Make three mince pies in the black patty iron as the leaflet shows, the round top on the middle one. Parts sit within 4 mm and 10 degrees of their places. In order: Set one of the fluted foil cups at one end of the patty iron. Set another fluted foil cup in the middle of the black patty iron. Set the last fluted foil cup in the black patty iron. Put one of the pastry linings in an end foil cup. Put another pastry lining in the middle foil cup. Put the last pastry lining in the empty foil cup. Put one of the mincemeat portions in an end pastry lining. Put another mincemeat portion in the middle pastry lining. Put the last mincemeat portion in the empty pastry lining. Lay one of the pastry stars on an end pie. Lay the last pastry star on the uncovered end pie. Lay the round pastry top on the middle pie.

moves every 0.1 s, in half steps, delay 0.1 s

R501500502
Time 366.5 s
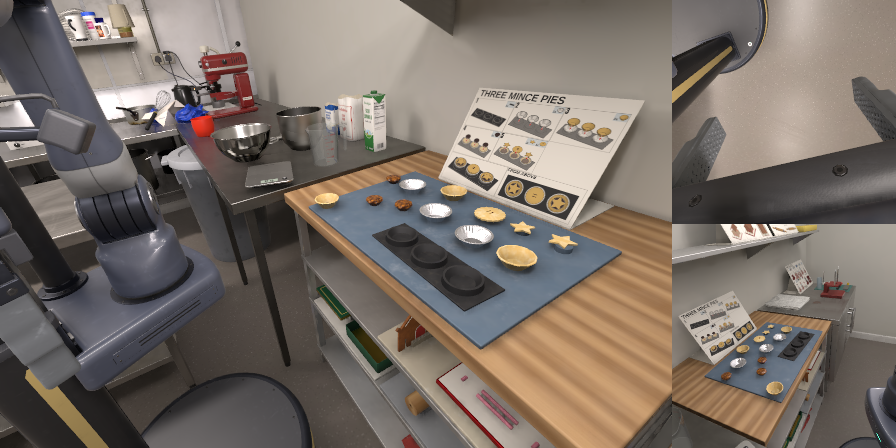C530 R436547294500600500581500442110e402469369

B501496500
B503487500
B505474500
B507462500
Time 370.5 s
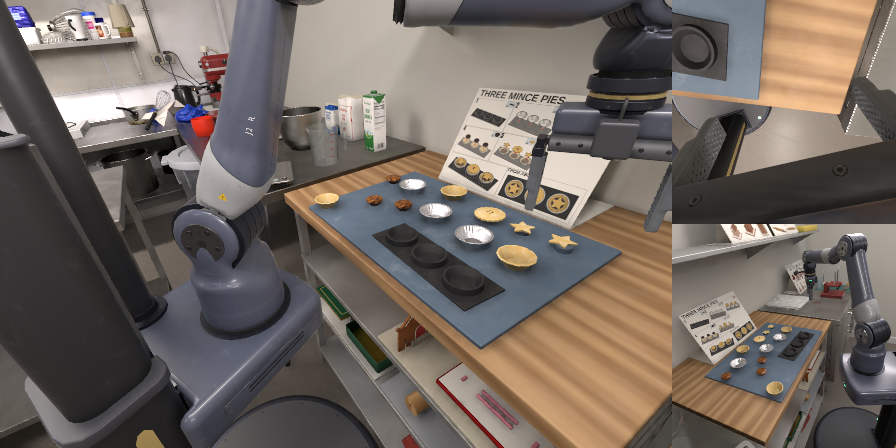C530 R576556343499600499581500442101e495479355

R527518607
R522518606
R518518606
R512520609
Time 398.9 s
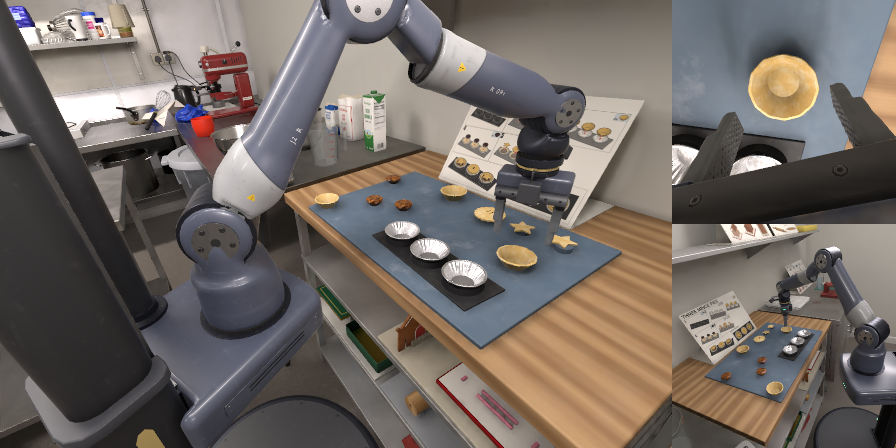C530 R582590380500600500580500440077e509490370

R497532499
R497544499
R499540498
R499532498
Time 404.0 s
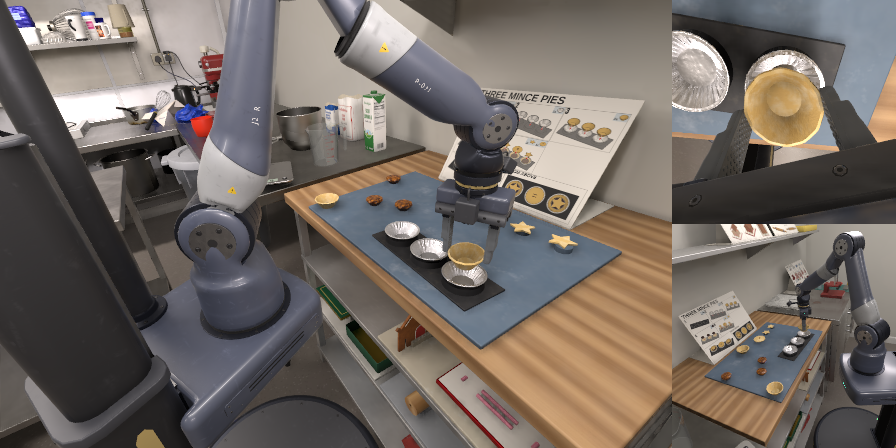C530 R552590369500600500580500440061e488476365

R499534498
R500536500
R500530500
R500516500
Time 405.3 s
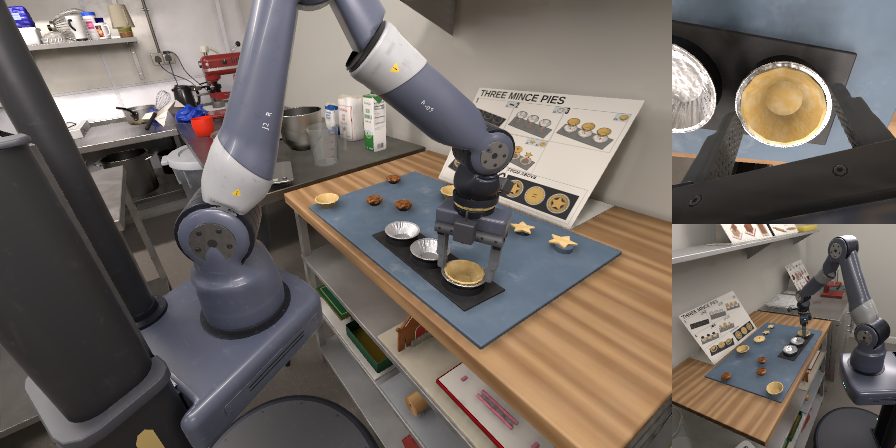C530 R552599369500600500580500440076e494479365

R501462506
R505452520
R513462551
R520480583
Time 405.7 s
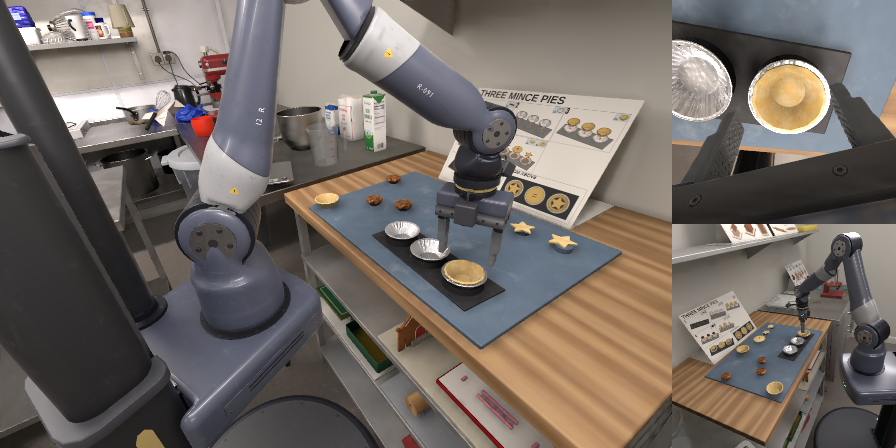C530 R553590374500600500580500440076e490477367

R523494599
R525500603
R524500601
R524500601
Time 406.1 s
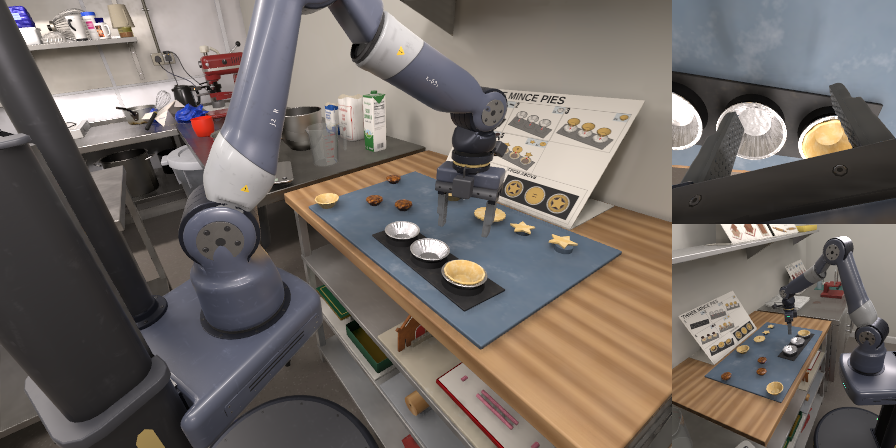C530 R558590393500600500580500440076e494479374

R524500601
R524500601
R523498599
R523498599
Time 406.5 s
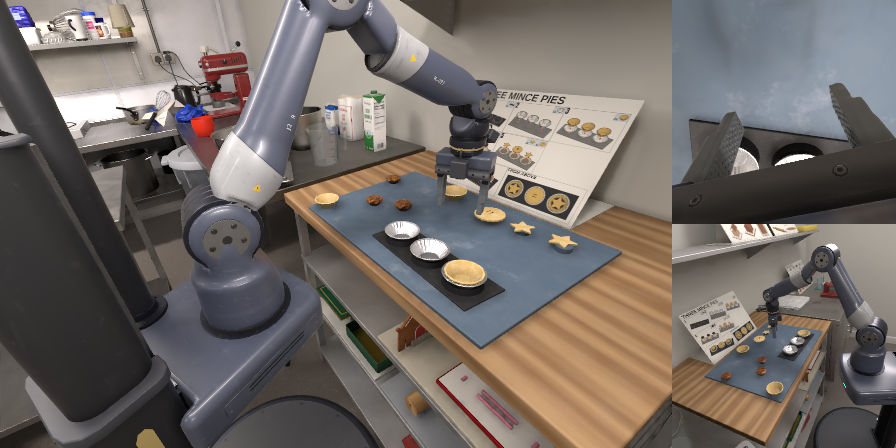C530 R565590418500600500580500440076e500487387

R524500601
R523500599
R523500599
R523500599
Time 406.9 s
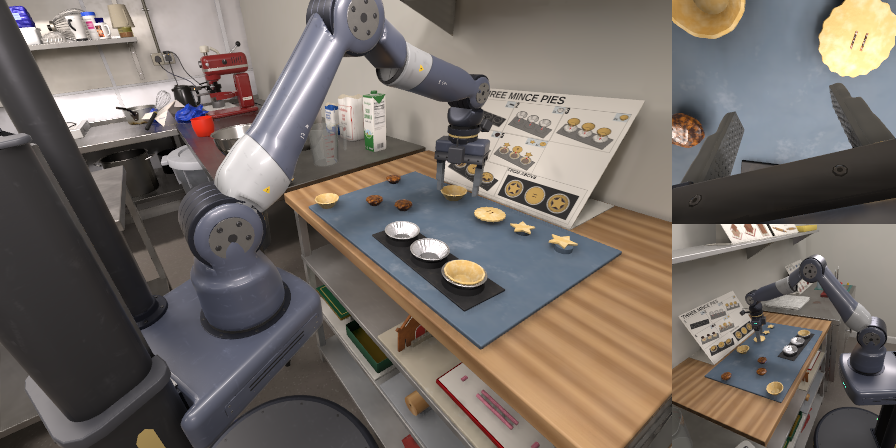C530 R570590438499600500580500440076e505494396

R522500591
R520498583
R514498560
R508498536
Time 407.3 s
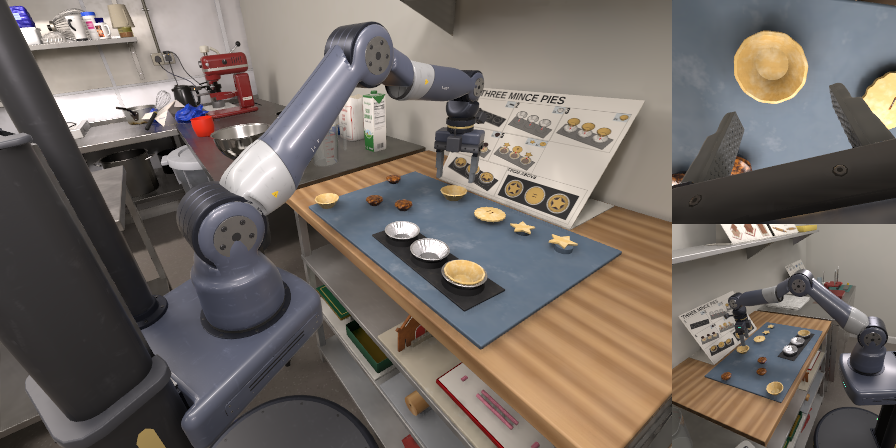C530 R575590458499600500580500440076e511510409

R503498516
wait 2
R499498498
R499500498
R499508498
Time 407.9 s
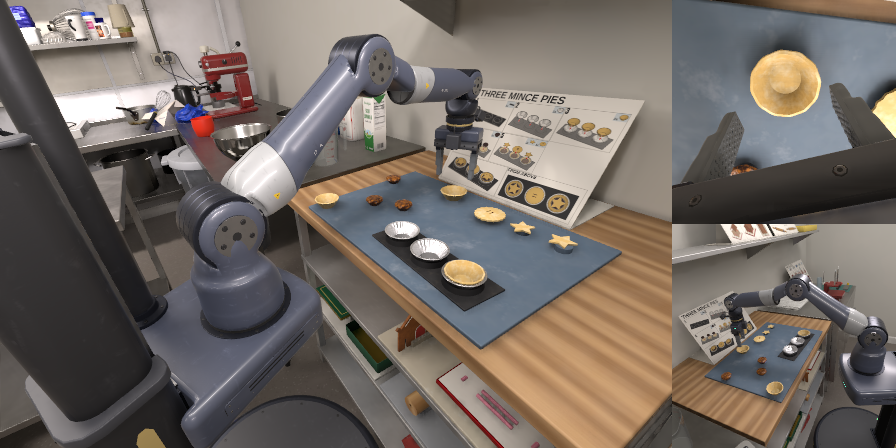C530 R576590460500600500580500440076e511512410

R501518497
R502532499499500498500
R502542499
R502540499
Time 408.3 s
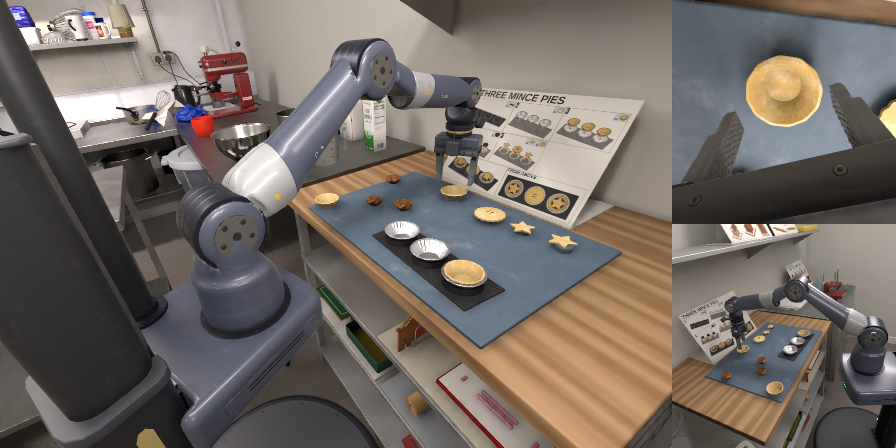C530 R576596460500600500580500440076e512514411

R501530497
R499520498
R497510499
hold
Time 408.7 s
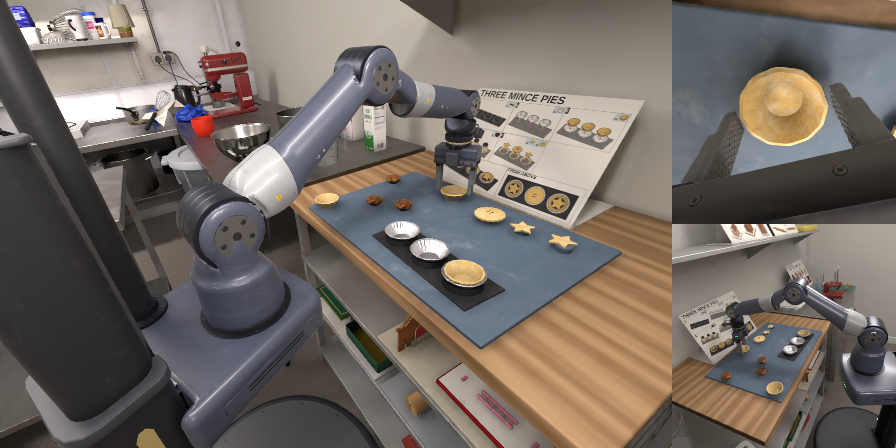C530 R577602460500600500580500440076e513516412

hold
R499498498500500500497
R499498498500500500496
hold
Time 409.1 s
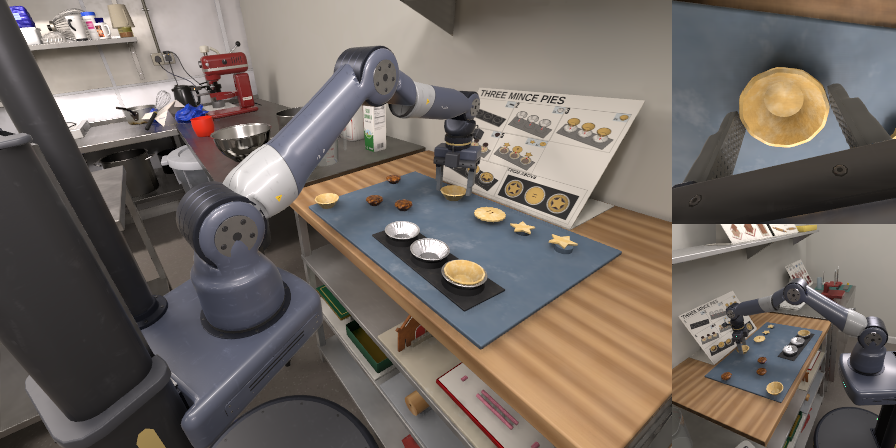C530 R577602460500600500580500440072e513516412

R499498498500500500497
hold
hold
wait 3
R499498498502500499497
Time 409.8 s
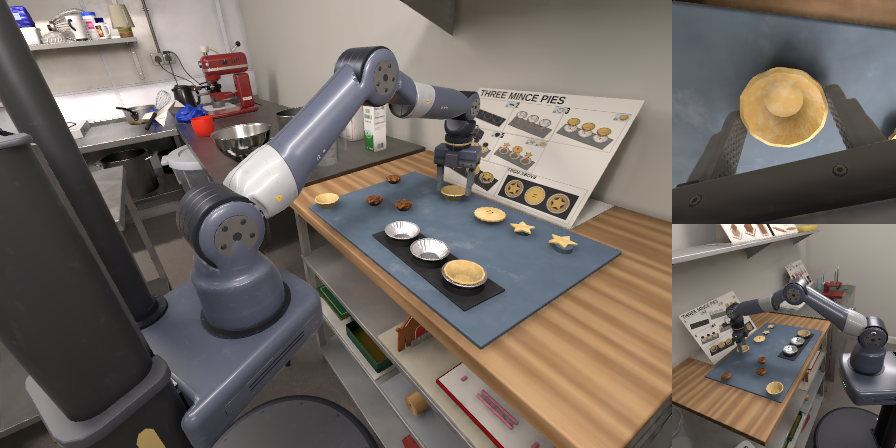C530 R577602460500600500580500440069e513516412

R499498498502500499496
R499498498500500500509
R499498498500500500497
R499498498500500500496
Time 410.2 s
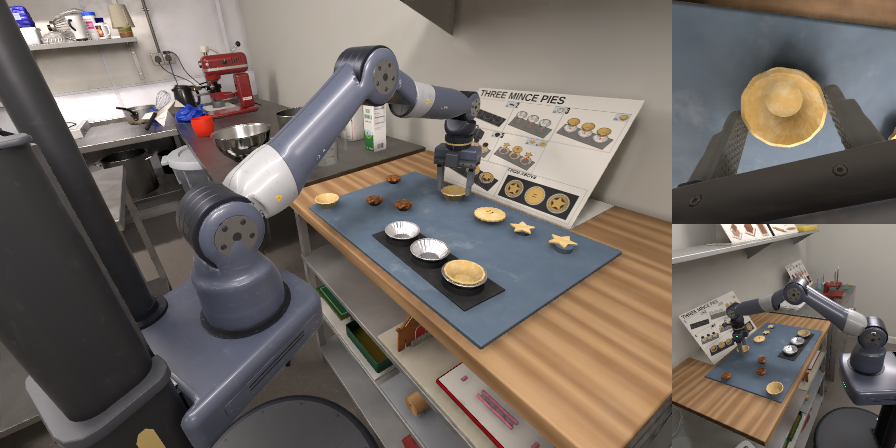C530 R577602460500600500580500440068e513516412

R499498498500500500509
R500498500500500500497
hold
R497500499500500500496
